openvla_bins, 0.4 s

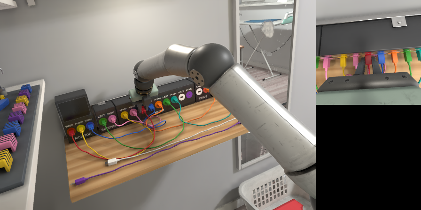R -65 15 1025, -7 61 79, 91 -28 30, 19. Base. Camera 482, -15 -90 -40

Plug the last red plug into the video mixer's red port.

129 128 121 128 128 128 67 128 128 128
